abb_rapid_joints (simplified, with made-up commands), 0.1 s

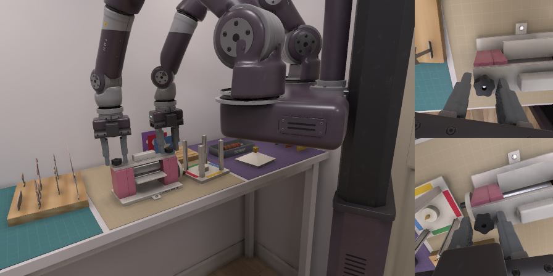R joints -32 35 35 84 0 26 -118, 403 28 124, 0 0 -100, 49 87 0, 38. L joints -1 37 33 84 0 26 142, 471 181 124, 1 0 -100, -64 -77 -1, 38. Torso joints 803. Base. Camera -137 676 388, 50 -82 -27, -86 -51 -3
T_ROB_R: MoveAbsJ [-32.4,35.3,34.6,83.8,0.0,26.3,-118.4], v10, fine, tool0;
T_ROB_R: g_MoveTo 37.9;
T_ROB_L: MoveAbsJ [-1.2,36.6,32.8,84.0,-0.3,26.1,142.0], v10, fine, tool0;
T_ROB_L: g_MoveTo 37.6;
Set_torso [803.4];
Set_base [0.0,0.0,0.0];

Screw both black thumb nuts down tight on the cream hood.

T_ROB_R: MoveAbsJ [-32.3,35.1,34.9,84.0,0.6,25.7,-141.1], v20, fine, tool0;
T_ROB_L: MoveAbsJ [-1.2,36.4,33.0,84.2,-0.3,25.7,163.8], v10, fine, tool0;
Set_base [-0.1,0.1,0.0];
